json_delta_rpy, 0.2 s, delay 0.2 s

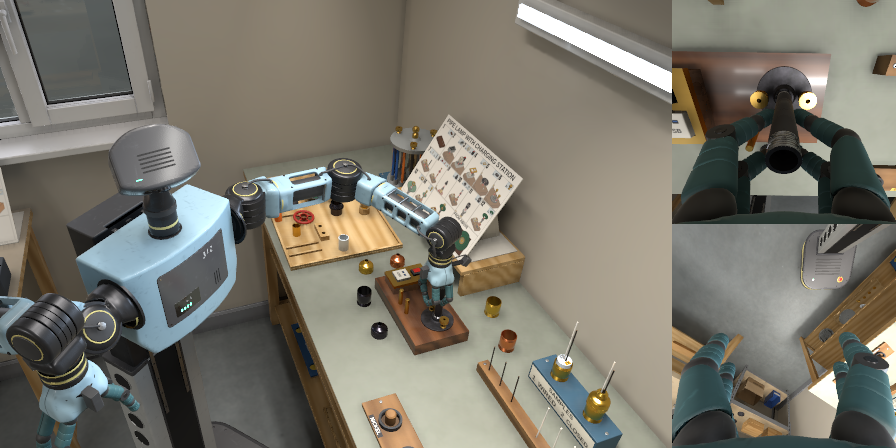R 271 -389 425, 0 0 -100, 0 100 0, 112, tips 19 -66 131, 19 66 131, -19 66 131, -19 -66 131. L 508 442 121, -1 0 -100, 76 -64 0, 14, tips 19 15 131, 19 -15 131, -19 -5 128, -19 6 127. Base. Camera 835 -631 1175, -41 69 -59, 86 51 0

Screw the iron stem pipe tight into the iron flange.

{"left": {"position": {"x": -1.3, "y": 2.7, "z": 0.0}, "rotation": {"roll": 0.0, "pitch": 0.0, "yaw": -6.8}, "grip": 0.00}}
